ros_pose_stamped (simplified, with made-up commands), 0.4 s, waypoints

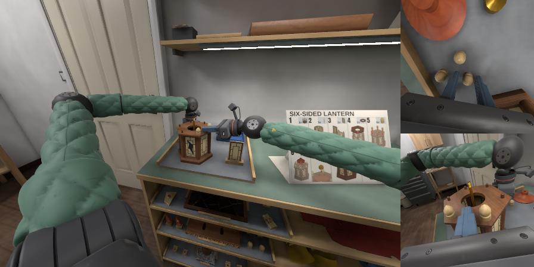R 529 445 176, -30 92 -23, 95 31 0, 0. L 620 644 30, 0 0 -100, 2 -100 0, 33. Base. Camera 123 71 420, 64 64 -43, 71 -71 0
right_pose: {position: {x: 0.5290, y: 0.4452, z: 0.1761}, orientation: {x: -0.461, y: -0.635, z: -0.364, w: 0.502}}
right_gripper: {position: 0.0000}
left_pose: {position: {x: 0.6195, y: 0.6436, z: 0.0296}, orientation: {x: 1.000, y: 0.010, z: 0.000, w: 0.001}}
left_gripper: {position: 0.0332}
base: {forward: 0.0000, left: 0.0000, turn_left: 0.000}

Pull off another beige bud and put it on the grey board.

right_pose: {position: {x: 0.5290, y: 0.4461, z: 0.1665}, orientation: {x: -0.466, y: -0.642, z: -0.356, w: 0.494}}
left_pose: {position: {x: 0.6187, y: 0.6432, z: 0.0726}, orientation: {x: 1.000, y: 0.011, z: 0.001, w: 0.001}}
base: {forward: 0.0000, left: -0.0001, turn_left: 0.000}
